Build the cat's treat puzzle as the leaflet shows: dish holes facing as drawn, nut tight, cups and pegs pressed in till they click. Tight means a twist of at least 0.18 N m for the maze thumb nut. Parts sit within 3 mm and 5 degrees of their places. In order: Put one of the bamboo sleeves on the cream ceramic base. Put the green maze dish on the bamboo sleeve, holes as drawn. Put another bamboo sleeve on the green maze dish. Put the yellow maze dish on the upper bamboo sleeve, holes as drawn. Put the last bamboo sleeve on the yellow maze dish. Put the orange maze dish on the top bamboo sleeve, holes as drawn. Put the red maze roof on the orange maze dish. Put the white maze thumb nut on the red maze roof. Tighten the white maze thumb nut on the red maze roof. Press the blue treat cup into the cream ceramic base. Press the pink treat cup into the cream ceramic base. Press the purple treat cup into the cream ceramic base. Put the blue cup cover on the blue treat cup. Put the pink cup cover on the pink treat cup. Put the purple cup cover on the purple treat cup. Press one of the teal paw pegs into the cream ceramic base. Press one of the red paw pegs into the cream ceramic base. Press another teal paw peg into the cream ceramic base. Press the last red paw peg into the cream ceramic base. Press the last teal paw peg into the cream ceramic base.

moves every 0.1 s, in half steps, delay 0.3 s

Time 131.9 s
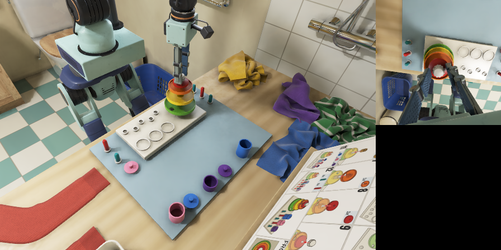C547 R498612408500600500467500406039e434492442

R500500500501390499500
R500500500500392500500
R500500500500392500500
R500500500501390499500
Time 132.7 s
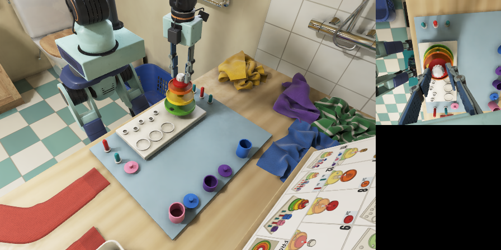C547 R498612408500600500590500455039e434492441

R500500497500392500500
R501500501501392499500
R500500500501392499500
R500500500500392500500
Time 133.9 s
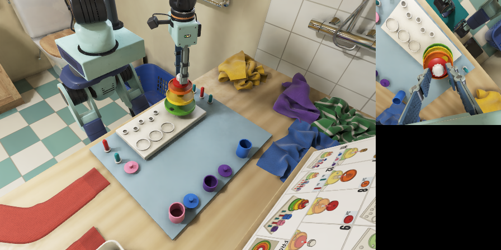C547 R498612408500600500461500592039e432492437

R500500497499394499500
R500500500499392499500
R499500501501390499500
R500500500501390499500
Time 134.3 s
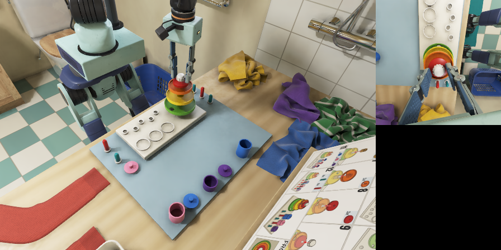C547 R498612408500600500406500534039e431492434

R501500499500392500500e488506477
R500500500500392500500
R500500500500398500500
R500500500499438499500
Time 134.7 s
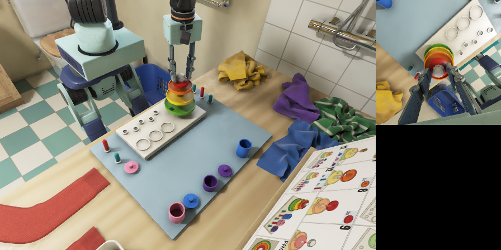C547 R498612408500600500411500455039e429493432

R500500500
R500500500501498499500
hold
R500500500
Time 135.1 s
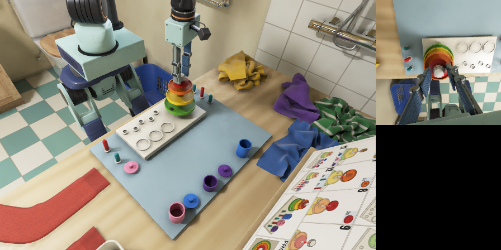C547 R498612408500600499451499413039e427494427

R500500500500500500461
hold
hold
hold
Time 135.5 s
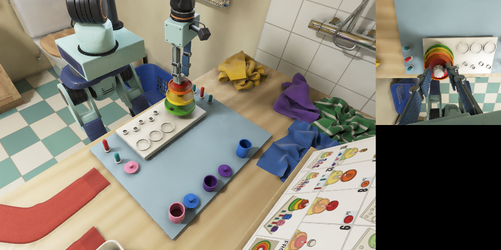C547 R498612408500600500451500413039e427494427

hold
hold
hold
hold
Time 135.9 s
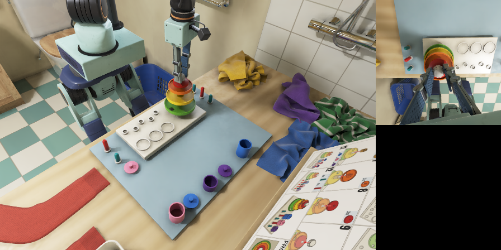C547 R498612408500600500451500413027e427494427

R500500500500546500500
R500500500500590503500
R501500501500608503500
R501500501500608503500
R501500501499610501500
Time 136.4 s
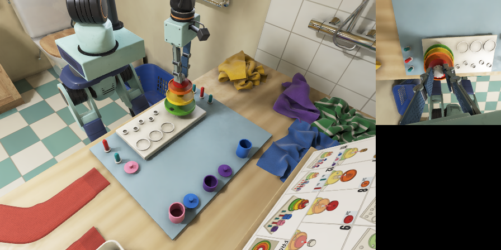C547 R498612408500600500440500420027e427494428

R501500501499608501500
R503500503500608503500
R503500503500610503500
R504500501501608501500
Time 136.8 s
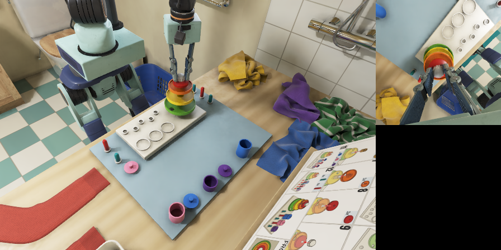C547 R498612408500600500401500489027e429493433

R504500501501608501500
R504500501501608501500
R506500500501610501500
R506500500501610501500
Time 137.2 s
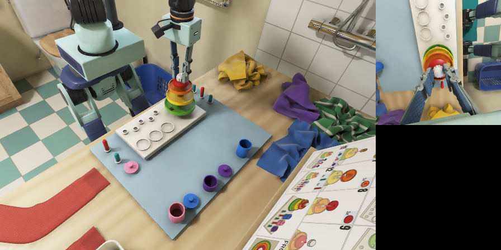C547 R497612408500600499430501571027e431492437

R506500500501610499500
R506500500501608499500
R507500499501606499500
R506500497500608500500
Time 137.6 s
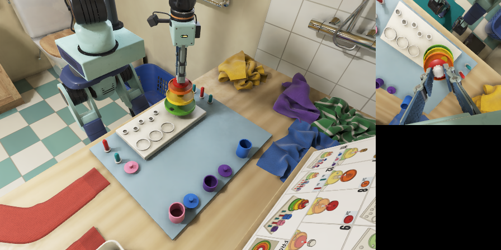C547 R497612408499600499494501600027e432492438

R506500497500608500500
R506500497500608500500
R506500497499610499500
R504500496497608500500
